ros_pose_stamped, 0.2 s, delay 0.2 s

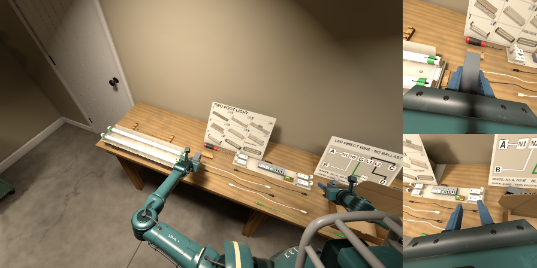R 473 -263 214, 74 4 -68, 7 -100 2, 34. L 596 399 131, 72 -23 -66, -30 -95 1, 33. Base. Camera 15 309 1050, 65 6 -76, 11 -99 1
right_pose: {position: {x: 0.4729, y: -0.2630, z: 0.2142}, orientation: {x: -0.915, y: -0.033, z: -0.402, w: 0.006}}
right_gripper: {position: 0.0339}
left_pose: {position: {x: 0.5958, y: 0.3987, z: 0.1310}, orientation: {x: 0.900, y: -0.134, z: 0.409, w: 0.069}}
left_gripper: {position: 0.0329}
base: {forward: 0.0000, left: 0.0000, turn_left: 0.000}

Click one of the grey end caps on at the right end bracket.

right_pose: {position: {x: 0.4730, y: -0.2632, z: 0.2141}, orientation: {x: -0.915, y: -0.033, z: -0.402, w: 0.006}}
left_pose: {position: {x: 0.5973, y: 0.4082, z: 0.1321}, orientation: {x: 0.902, y: -0.121, z: 0.409, w: 0.062}}
left_gripper: {position: 0.0000}
base: {forward: 0.0000, left: 0.0001, turn_left: 0.000}
